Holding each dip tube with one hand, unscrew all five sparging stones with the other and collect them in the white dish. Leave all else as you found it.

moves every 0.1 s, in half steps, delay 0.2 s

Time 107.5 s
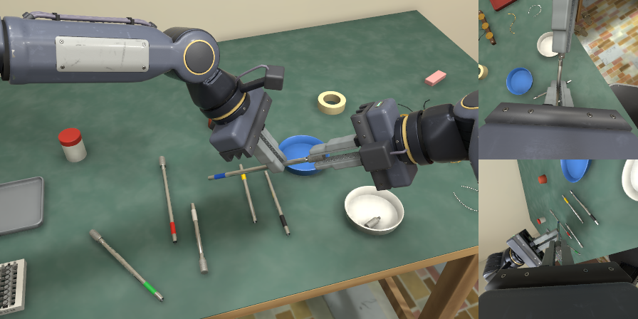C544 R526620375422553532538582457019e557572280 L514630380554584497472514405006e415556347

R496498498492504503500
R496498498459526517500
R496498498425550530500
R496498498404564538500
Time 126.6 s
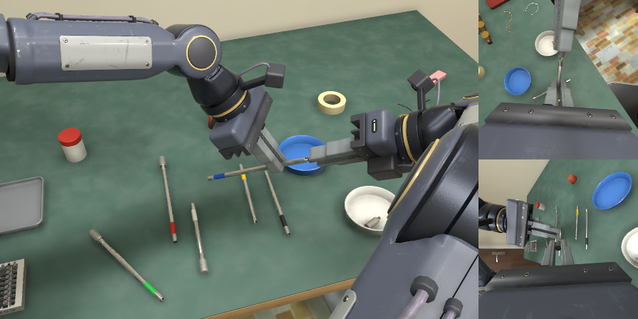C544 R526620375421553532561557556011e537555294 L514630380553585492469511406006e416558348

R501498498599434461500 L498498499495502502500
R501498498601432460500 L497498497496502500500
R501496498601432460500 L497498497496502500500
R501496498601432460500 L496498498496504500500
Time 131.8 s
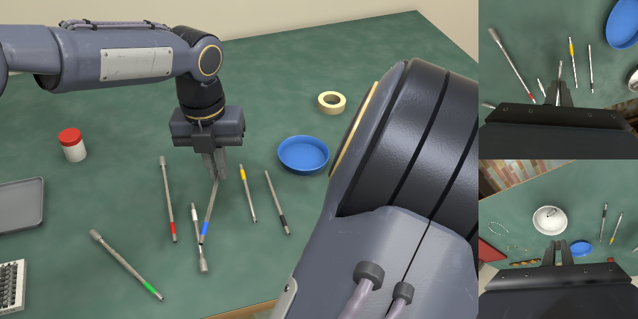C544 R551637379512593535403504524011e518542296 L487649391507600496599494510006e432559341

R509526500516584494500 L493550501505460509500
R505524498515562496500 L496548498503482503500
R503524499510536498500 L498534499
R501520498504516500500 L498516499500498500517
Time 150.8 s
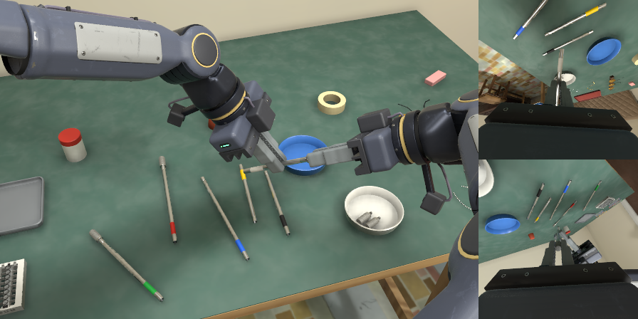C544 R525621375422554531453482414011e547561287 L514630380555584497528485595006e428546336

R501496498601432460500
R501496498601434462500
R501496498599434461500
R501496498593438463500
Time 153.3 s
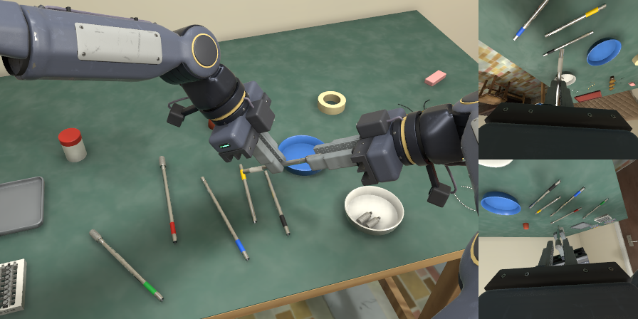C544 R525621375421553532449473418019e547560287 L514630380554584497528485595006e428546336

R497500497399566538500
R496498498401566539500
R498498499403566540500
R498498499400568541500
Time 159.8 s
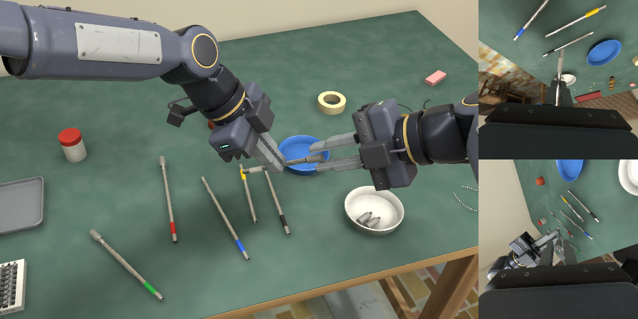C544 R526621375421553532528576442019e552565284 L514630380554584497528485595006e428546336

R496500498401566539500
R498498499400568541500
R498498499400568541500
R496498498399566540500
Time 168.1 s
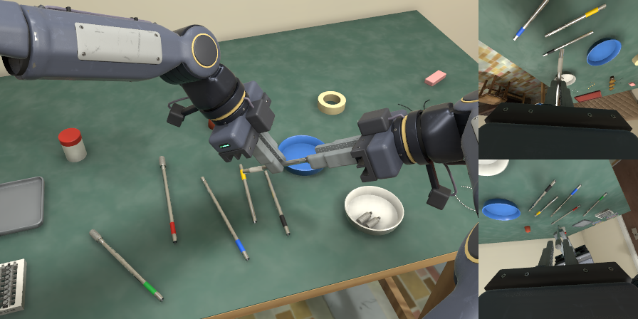C544 R526621375422553532442456431019e546559288 L514630380554584497528485595006e428546336

R496498498401566539500
R497500497399566540500
R496498498400568541500
R498500499400568541500
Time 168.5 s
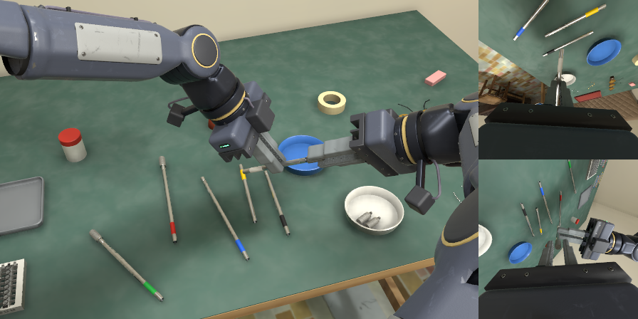C544 R526621375422553532443418497019e543558290 L514630380554584497528485595006e428546336

R496498498400566541500
R496498498400566541500
R496498498401566539500e479496517
R498500499401568539500
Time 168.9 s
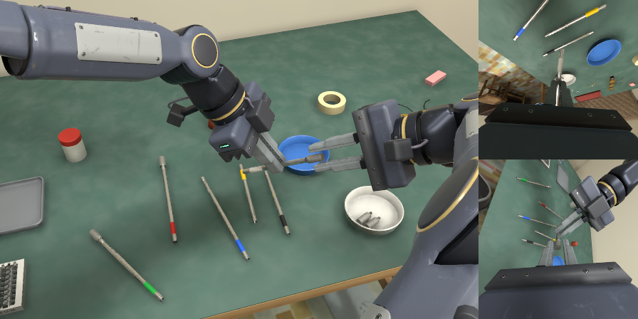C544 R526621375421553532484433573019e540556292 L514630380554584497528485595006e428546336

R498500499399568540500
R496500498399568540500
R496498498400568541500
R496498498401568539500
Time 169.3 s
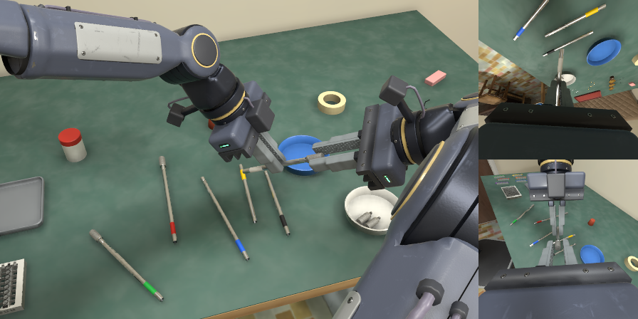C544 R526621375421553531537500593019e536555295 L514630380554584497528485595006e428546336

R498498499400568541500
R498498499399568540500
R499498497401566539500
R496498498400568541500
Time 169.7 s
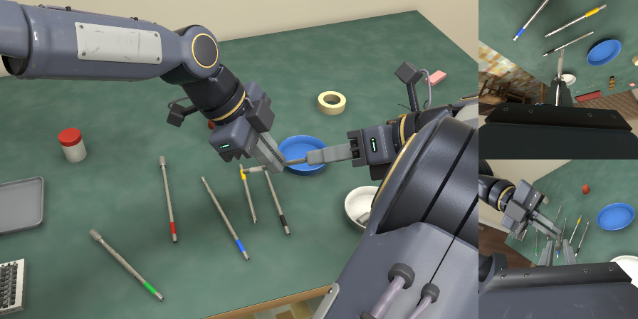C544 R525621375421553532562566543019e533555297 L514630380554584497528485595006e428546336

R496500498401566539500e483506514
R498498499420554532481
R496498498460526515500
hold
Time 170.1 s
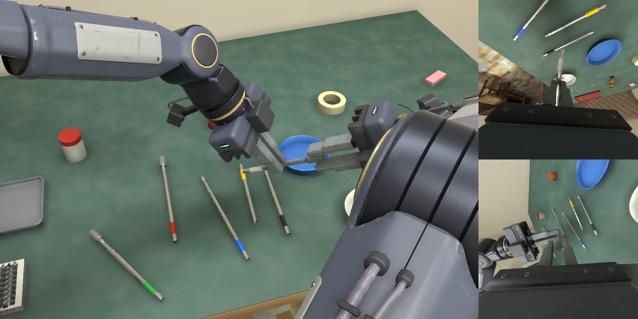C544 R525621375421553532540583461019e530555299 L514630380554584497528485595006e428546336

hold
R498498499
hold
hold
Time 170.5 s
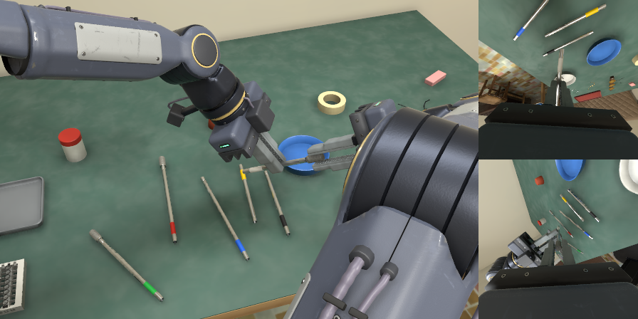C544 R525621375421553532534580450011e530555299 L514630380554584497528485595006e428546336

hold
R498498499540474485500
R499498497579448470500
R499496497599436461500
R499496497599434461500
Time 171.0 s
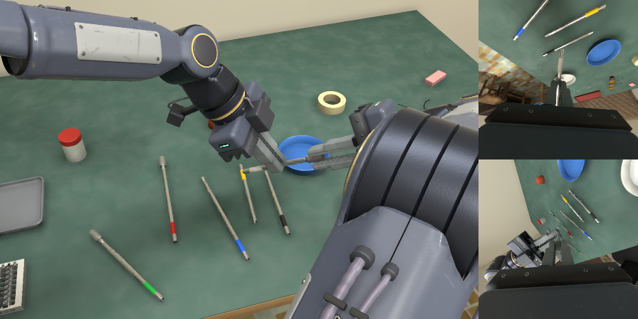C544 R525621375421553531545584470011e531555298 L514630380554584497528485595006e428546336

R498496499600432459500
R500498500600434459500e511506496
R501498498601434460500
R499496497601432460500
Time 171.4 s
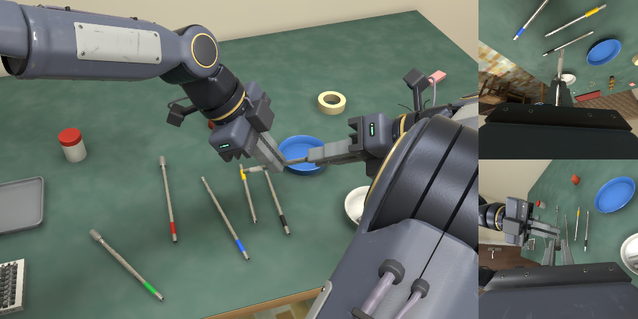C544 R525621375421553531561561551011e534555296 L514630380555584497528485595006e427546336

R499496497601432460500
R500496500601432460500
R501498498601432462500
R501498498599434461500
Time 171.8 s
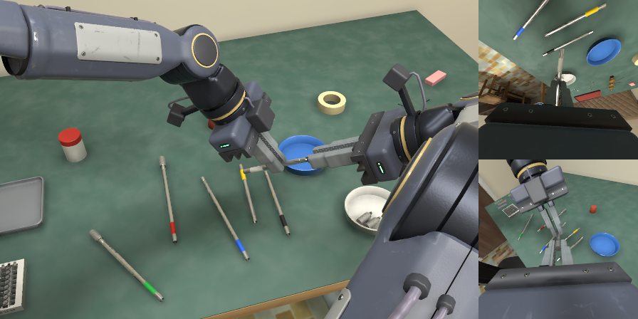C544 R525621375422553532532491594011e537555294 L514630380555584497528485595006e427546336

R499498497599434461500
R499496497599434461500
R501496498601432460500e513510495
R501496498601434460500
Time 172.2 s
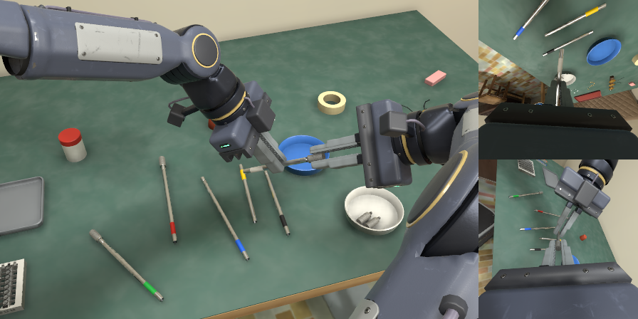C544 R525621375421553531478428566011e541557292 L514630380555584497528485595006e427546336

R501496498600434459500
R501498498599434461500
R501496498601432460500
R501498498601434462500
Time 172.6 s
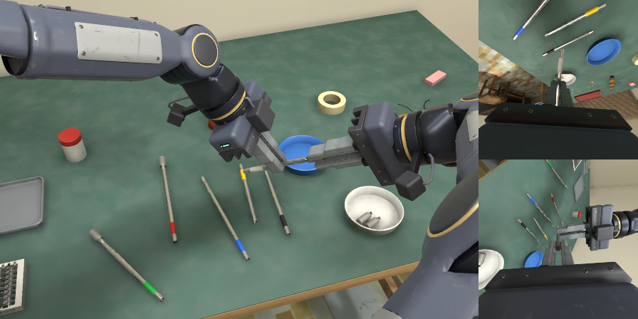C544 R526621375421553531439424477011e544558290 L514630380555584497528485595006e427546336

R501496498599434461500
R501496498600434459500
R501496498601434460500
R501496498601434462500
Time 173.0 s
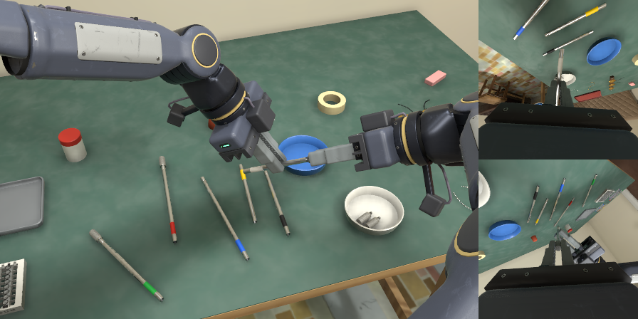C544 R526621375421553531449472419011e547561287 L514630380555584497528485595006e428546336

R501496498601432460500
R501496498600434459500e511514494
R501496498601434460500
R501496498595438464500
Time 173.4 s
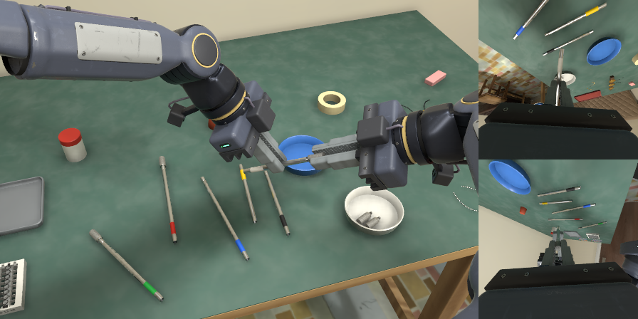C544 R526621375421553531495545411011e551564285 L514630380555584497528485595006e427546336

R501496498561460477500
R501496498526484490500
hold
hold
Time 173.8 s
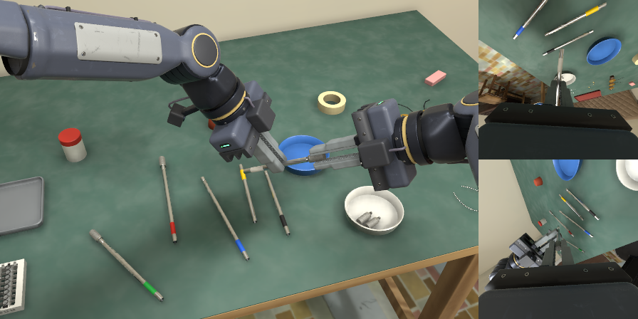C544 R526621375421553531535580451011e553566283 L514630380555584497528485595006e428546336

R501496498500502500510
R501496498500502500508
hold
hold
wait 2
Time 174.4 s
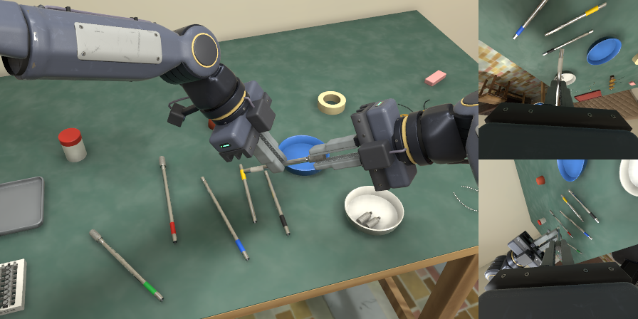C544 R526621375421553532535581452014e553566283 L514630380555584497528485595006e427546336

R496500498492504503500
R496500498459526517500
R496498498425550530500
R496496498407564537500
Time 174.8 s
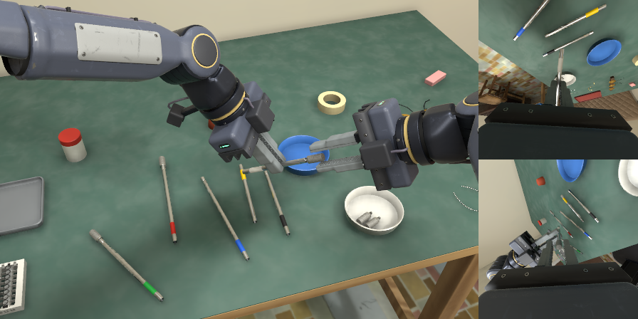C544 R526620375421553532532579448019e552565284 L514630380554584497528485595006e428546336

R496498498401566539500
R496500498399568540500
R496498498400568541500
R496498498401566539500
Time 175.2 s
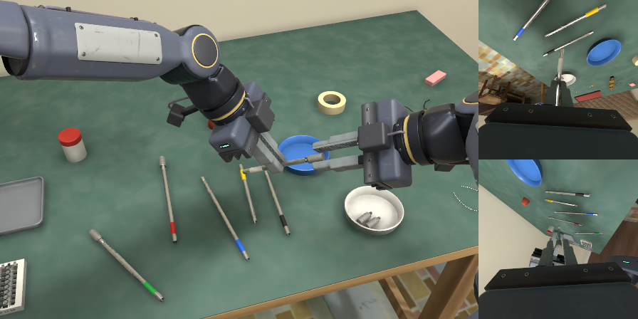C544 R526621375421553532482529406019e549562286 L514630380554584497528485595006e428546336

R498498499401566539500
R496500500401566539500
R496498498400568541500
R496498498400566541500
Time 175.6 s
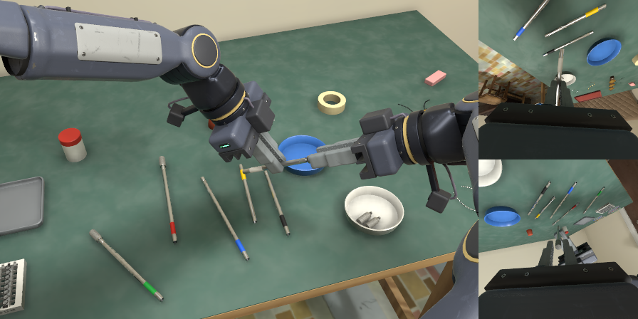C544 R526621375422553532440448439019e546559288 L514630380554584497528485595006e428546336

R499498497401566539500
R496500498401566539500
R496500498400568541500
R496500498403566540500
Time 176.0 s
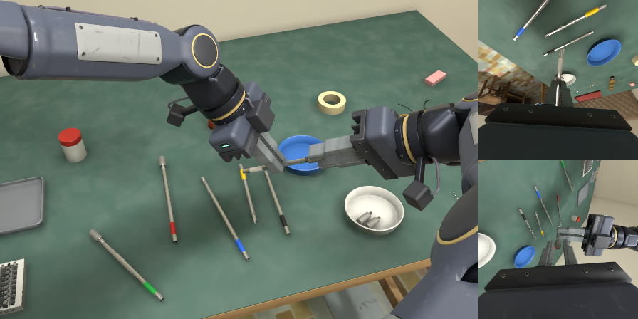C544 R526621375421553532451415520019e542557290 L514630380554584497528485595006e428546336

R498498499400568541500e478496519
R498498499399568540500
R496498498401566539500
R496500498401566539500
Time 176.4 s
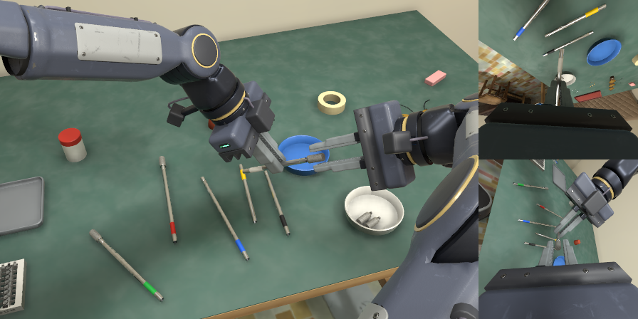C544 R526621375421553532492439579019e538556293 L514630380554584497528485595006e428546336

R498498499401566539500
R496498498400568541500
R496498498401568539500
R499498497401566539500
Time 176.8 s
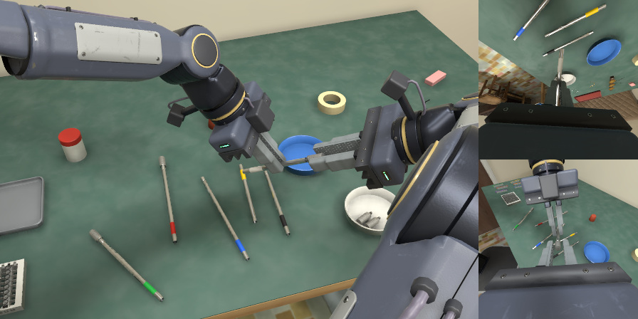C544 R526621375421553531542509590019e535555295 L514630380554584497528485595006e428546336

R498498499400568541500
R498500499400568541500
R496498498401566539500
R496498498399568540500
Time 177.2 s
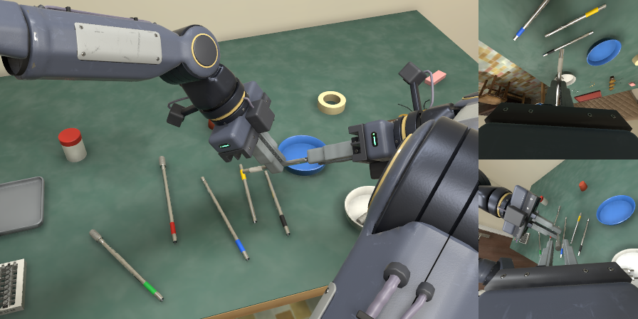C544 R526621375421553532561571533019e533555297 L514630380554584497528485595006e428546336

R498498499407564537481
R496500498438542525500
R496498498
hold
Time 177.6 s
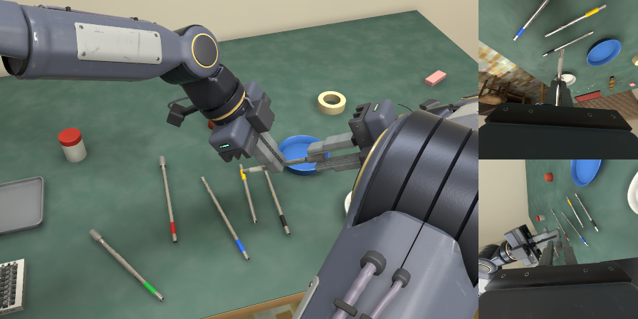C544 R526621375421553532537582455019e531555298 L514630380554584497528485595006e428546336

hold
R499498497500500500500
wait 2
R498498499540474485500e500506504
R498498499578446467500
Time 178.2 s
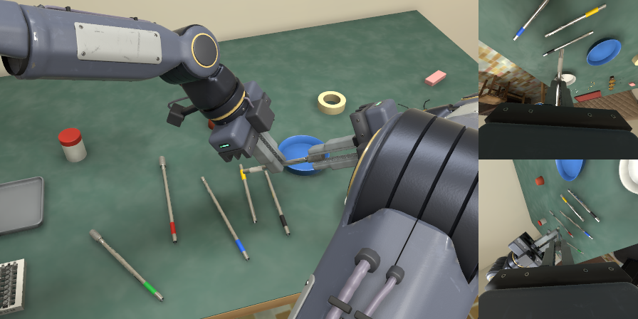C544 R525621375421553532534580450011e531555298 L514630380554584497528485595006e428546336

R498498499600434459500
R499498497601434460500
R499496497601432460500
R501496498600432459500
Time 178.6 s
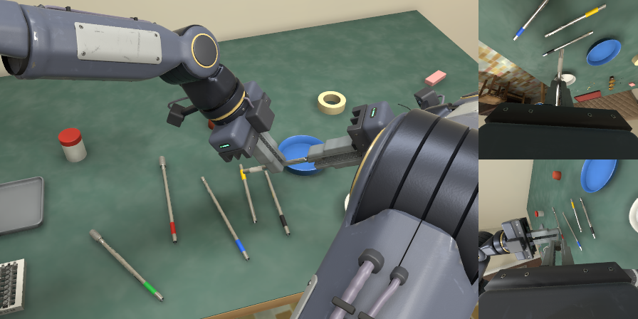C544 R525621375421553532559580511011e532555297 L514630380554584497528485595006e428546336

R501496498599434461500
R501498498599434461500
R501498498599434461500
R501496498601432460500
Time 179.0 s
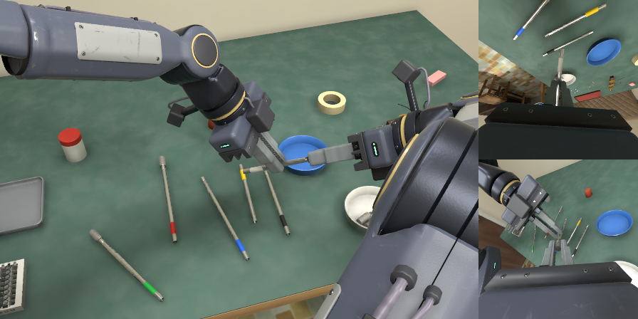C544 R526621375421553532552529581011e536555295 L514630380554584497528485595006e428546336

R501496498601434460500e511506494
R499496497599434461500
R499498497599434461500
R501498498599434461500
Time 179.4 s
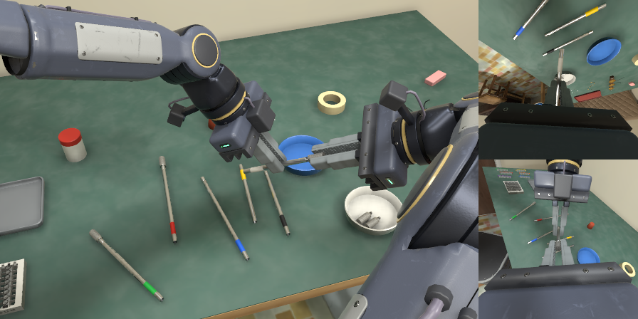C544 R526621375421553532505454589011e538556293 L514630380554584497528485595006e428546336

R501496498600434459500
R501496498601434460500
R501496498599434461500
R501498498601434460500
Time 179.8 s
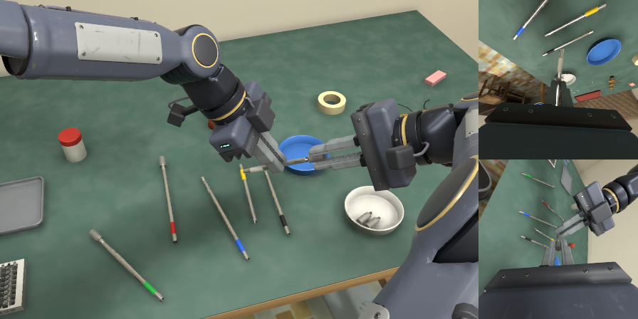C544 R526621375421553531455416530011e542557291 L514630380555584497528485595006e427546336

R501496498601434460500
R501496498601432460500
R501496498600432459500
R501496498601432460500
